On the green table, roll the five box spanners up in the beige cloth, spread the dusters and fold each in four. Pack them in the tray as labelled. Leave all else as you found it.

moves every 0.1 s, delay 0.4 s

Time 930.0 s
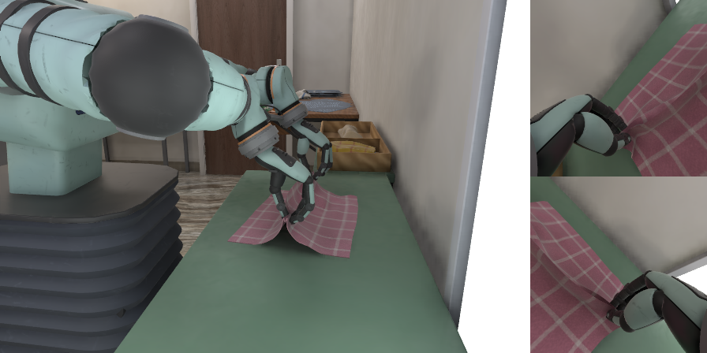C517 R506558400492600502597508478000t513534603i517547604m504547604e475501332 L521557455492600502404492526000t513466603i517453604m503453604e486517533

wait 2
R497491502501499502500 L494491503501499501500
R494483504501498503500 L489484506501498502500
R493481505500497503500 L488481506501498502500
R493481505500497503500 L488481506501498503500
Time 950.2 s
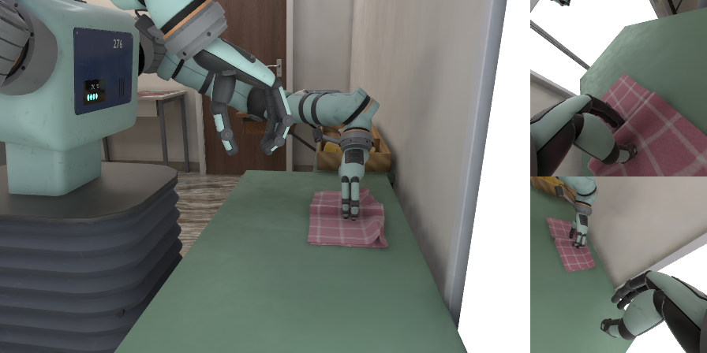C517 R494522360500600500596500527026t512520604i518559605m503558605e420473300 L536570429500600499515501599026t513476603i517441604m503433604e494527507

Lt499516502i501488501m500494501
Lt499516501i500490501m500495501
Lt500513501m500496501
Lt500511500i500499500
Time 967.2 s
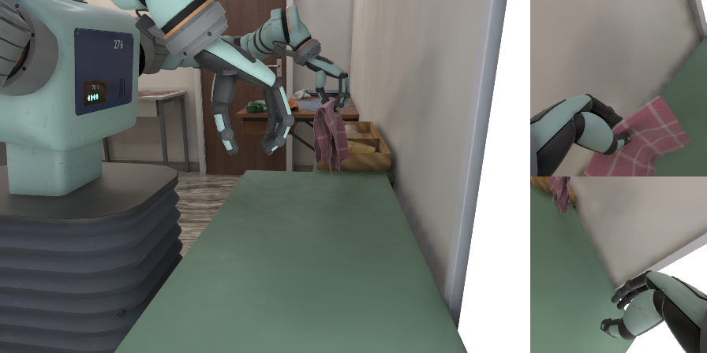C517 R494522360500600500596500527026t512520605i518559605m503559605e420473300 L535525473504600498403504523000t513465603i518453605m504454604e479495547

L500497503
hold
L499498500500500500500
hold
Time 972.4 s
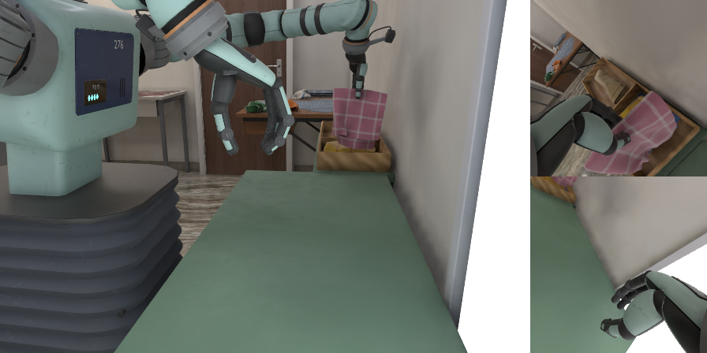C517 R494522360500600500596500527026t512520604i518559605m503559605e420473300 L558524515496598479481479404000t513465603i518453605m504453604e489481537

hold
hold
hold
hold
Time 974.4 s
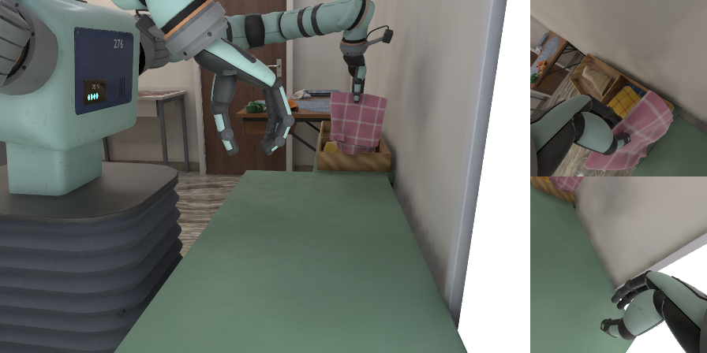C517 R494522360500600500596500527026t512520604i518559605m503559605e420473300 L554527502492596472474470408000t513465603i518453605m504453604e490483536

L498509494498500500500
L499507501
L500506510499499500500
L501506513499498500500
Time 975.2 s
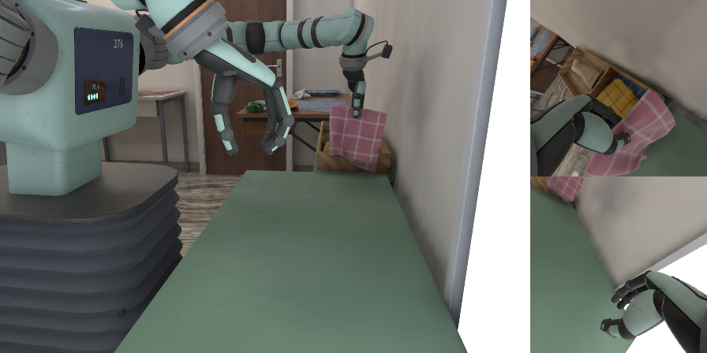C517 R494522360500600500596500527026t512520604i518559605m503558605e420473300 L554535501491594468474466409000t513465603i518453605m504453604e490488536

L501500512500498500500
L501500513500498500500
L501500513
L500499512500499500500
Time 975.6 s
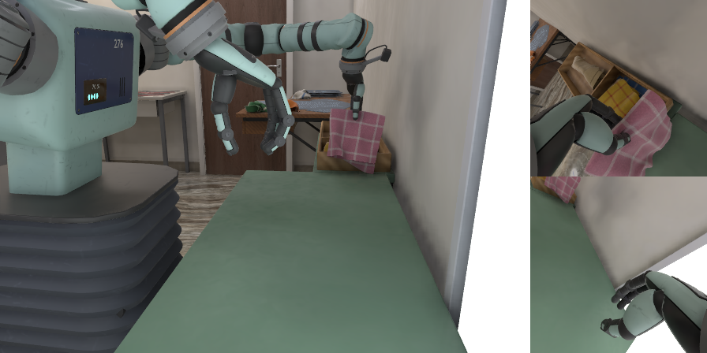C517 R494522360500600500596500527026t512520604i518559605m503558605e420473300 L555537507491594466477465409000t513465603i518453605m504453604e488488538

L500500512499498500500
L501500512499498500500
L501499512
L501499511500499500500
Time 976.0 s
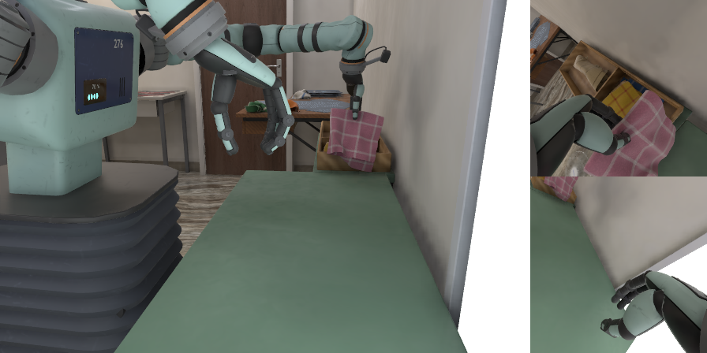C517 R494522360500600500596500527026t512520605i518559605m503559605e420473300 L556538513492593465480464409000t513465603i518453605m504453604e487488540

L500499511
L500500511500499500500
L501500511499498500500
L501500511
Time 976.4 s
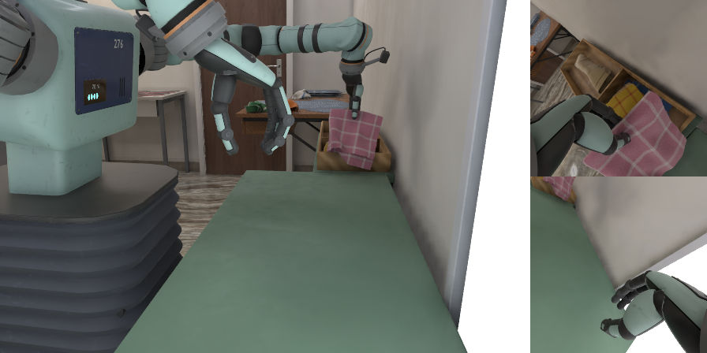C517 R494522360500600500596500527026t512520605i518559605m503558605e420473300 L557538517492593464481464409000t513465603i518453605m504453604e486489541

L500499510
L499498506
hold
hold
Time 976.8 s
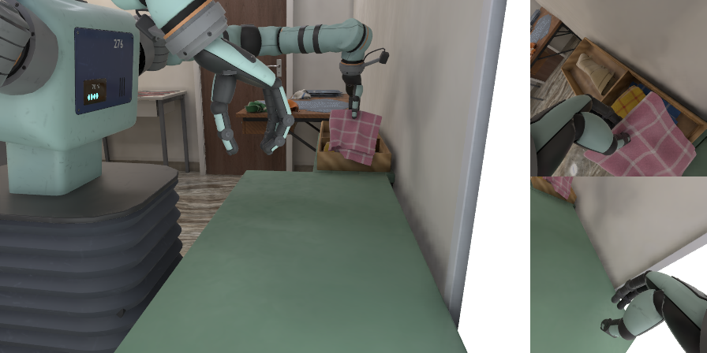C517 R494522360500600500596500527026t512520604i518559605m503559605e420473300 L557539522493593463483463409000t513465603i518453605m504453604e485489542

L499499499500499500500
hold
L499498500
hold
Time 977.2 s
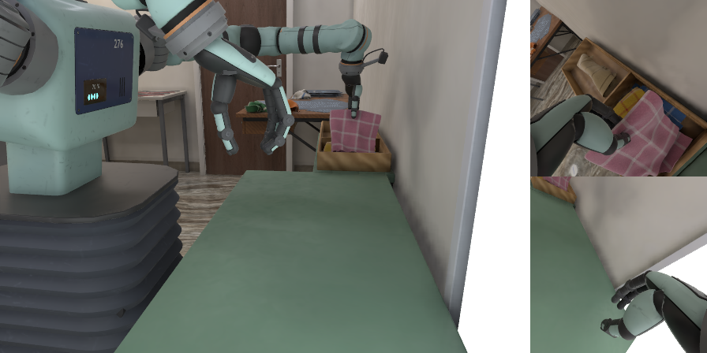C517 R494522360500600500596500527026t512520604i518559605m503559605e420473300 L557539524493593463483463409000t513465603i518453605m504453604e485489542

hold
hold
hold
hold
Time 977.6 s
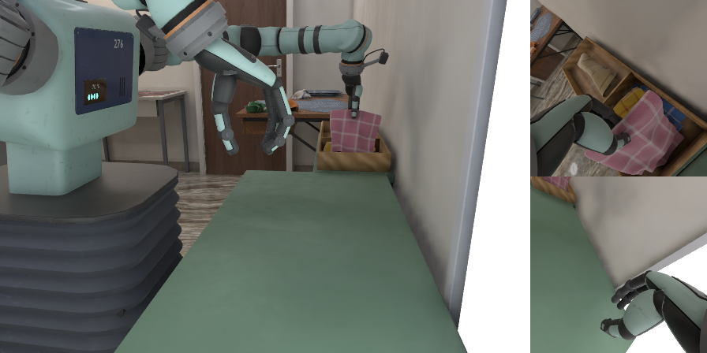C517 R494522360500600500596500527026t512520604i518559605m503558605e420473300 L557539524493593463484463409000t513465603i518453605m504453604e485489542

L499496502
L500494505
L500493506500499499500
L499493505
L500497507499499500500
L501501510
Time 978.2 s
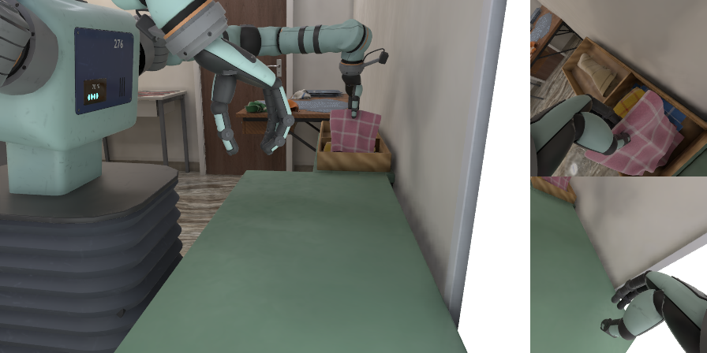C517 R494522360500600500596500527026t512520604i518559605m503559605e420473300 L558538525493593463484463409000t513465603i518453605m504453604e485489542

L501502511499500500500
L501502511498500500500
L501503511
L500503510499500500500
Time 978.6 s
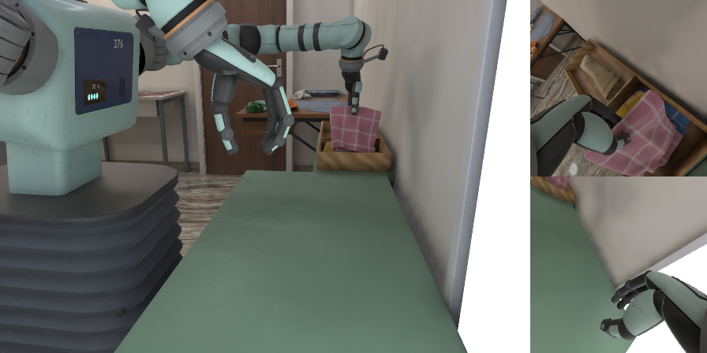C517 R494522360500600500596500527026t512520604i518559605m503558605e420473300 L558537528494592462485462409000t513465603i518453605m504453604e484489542

L500504510
L501506509499500499500
L501507508498500500500
L500507509
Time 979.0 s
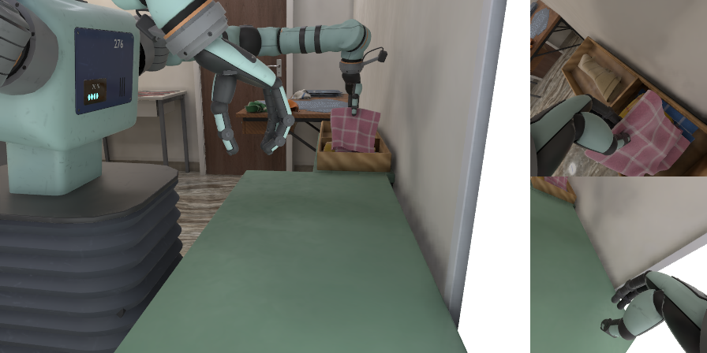C517 R494522360500600500596500527026t512520604i518559605m503559605e420473300 L559539533493591460485459410000t513465603i518453605m504453604e484490543

L500506509499500500500
L501506508
L500507507499500500500
L500507506
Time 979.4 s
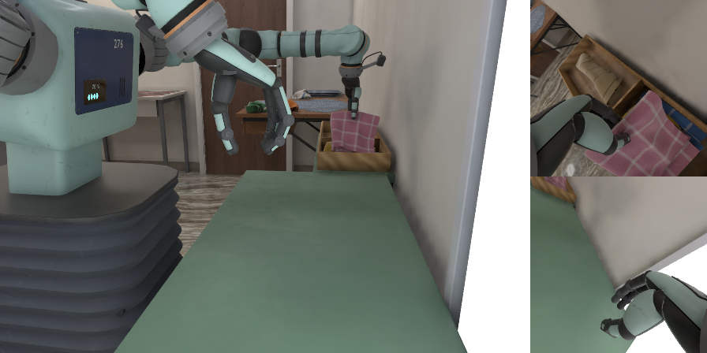C517 R494522360500600500596500527026t512520604i518559605m503559605e420473300 L560542537493590458485457411000t513465603i518453605m504453604e484492542

L500507505
L500507505499500499500
L500507505
L499506505
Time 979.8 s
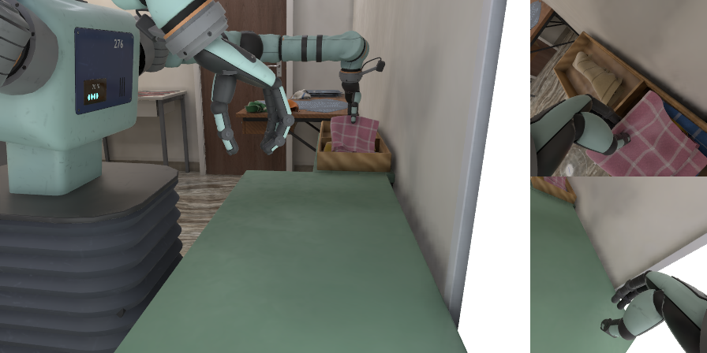C517 R494522360500600500596500527026t512520604i518559605m503559605e420473300 L561546540493590456485456411000t513465603i518453605m504453604e485494542

L499503503
L499500500500500500500
hold
hold
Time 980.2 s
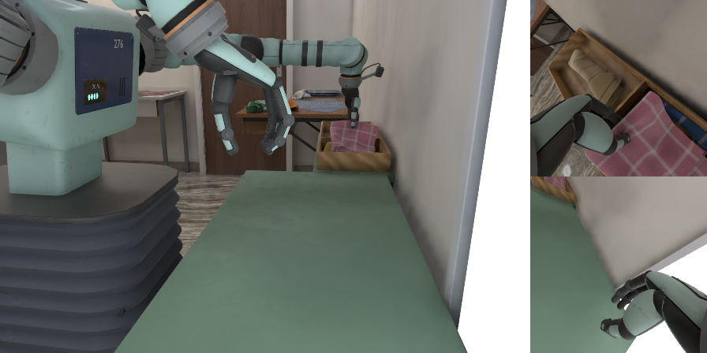C517 R494522360500600500596500527026t512520605i518559605m503558605e420473300 L561550543493589455485455412000t513465603i518453605m504453604e485496541

L499502501
L499505502
L499507503500499501500
L499507502
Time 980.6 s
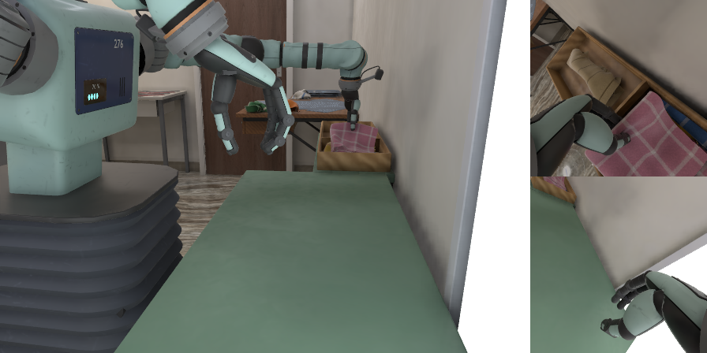C517 R494522360500600500596500527026t512520604i518559605m503558605e420473300 L561551543493589455485455412000t513465603i518453605m504453604e485496541

L498506502
L498506502t502489496m500503499
L499503502502500499500t501491496i500507497
L499500501504500499500t501491497
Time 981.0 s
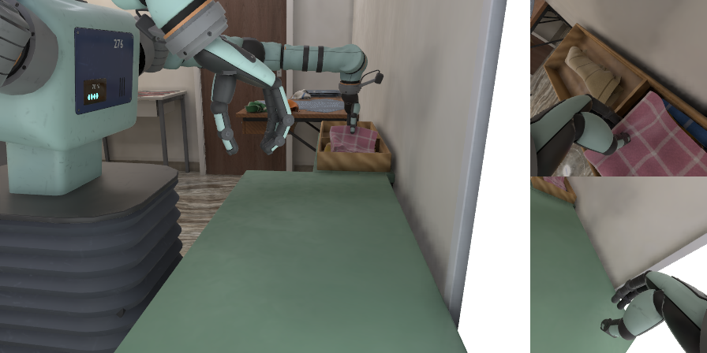C517 R494522360500600500596500527026t512520604i518559605m503558605e420473300 L561555544493589455486455412000t513465603i518453605m504453604e486498540

L499499500506500499500t501495498i500505498m500501499
L499498500506500499500t500502500i499500500m500498500
L499498501506500499500t500507501i500496500m500496500
L498499501505500499500t500508502i500496501m500496501
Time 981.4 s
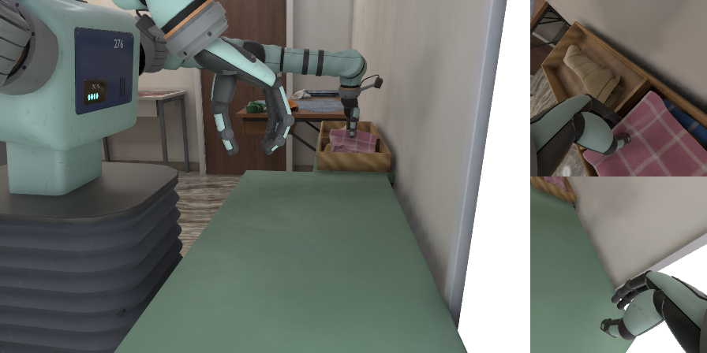C517 R494522360500600500596500527026t512520604i518559605m503559605e420473300 L561557545493590458486457411000t513465603i518453605m504453605e485499540

L499499500505500499500t500508502i500494501m500495501
L499498501506500499500t500505500
L499498501506500499500t500504500i500496500m500496500
L499498501506500499500t500501500i500499500m500499500
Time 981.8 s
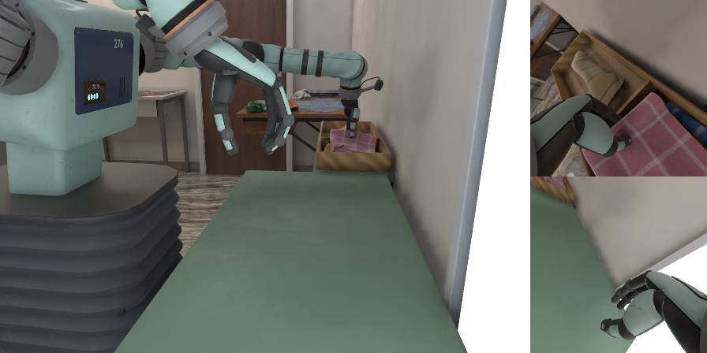C517 R494522360500600500596500527026t512520604i518559605m503559605e420473300 L561557546495594467485467407010t513472604i518449605m504449605e485499541

L499498501505500499500t500504500i500496500m500496500
L499498502505500499500t500502500i500498500m500498500
L499498502506500499500t500506500i500495500m500495500
L499498501506500499500t500502500i500499500m500498500
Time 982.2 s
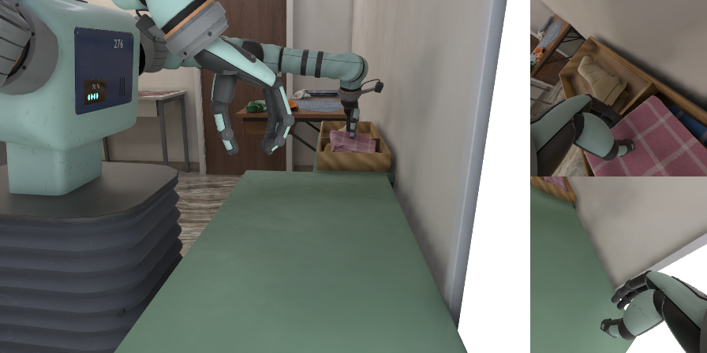C517 R494522360500600500596500527026t512520604i518559605m503559605e420473300 L562557547496597476485476404018t512476605i518445606m504445606e485498541

L499498501506500499500t500506500i500495500m500494500
L499498501506500499500t500501500i500499500m500499500
L499498501506500499500t500506500i500494500m500494500
L499498502505500499500
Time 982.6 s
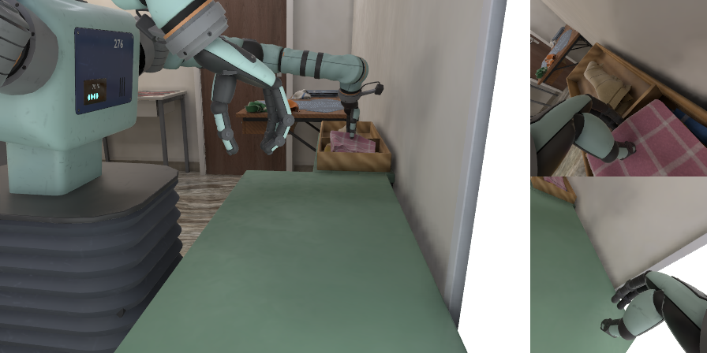C517 R494522360500600500596500527026t512520604i518559605m503558605e420473300 L562557548497599483485483403027t512480605i518441606m504441606e485498541

L499498501503500500500
hold
hold
hold
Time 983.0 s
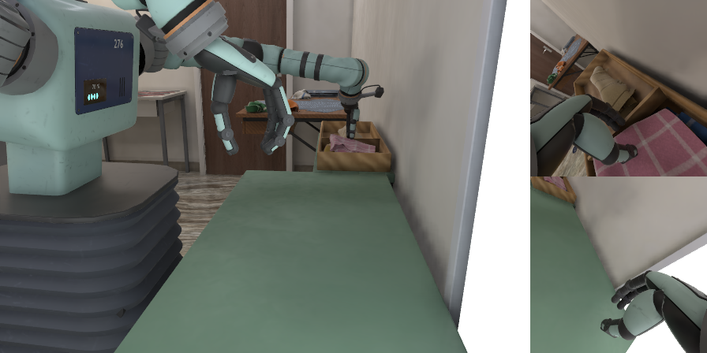C517 R494522360500600500596500527026t512520604i518559605m503558605e420473300 L562557549499600492484492402037t512485605i518436606m504435606e485498541

L497494498501500499500t501502500i500498500m500499500
L496491497
L495489497502500500500t500504500i500496500m500496500
L495489497t500502500i500498500m500498500
L495489496501500499500t500504500i500496500m500496500
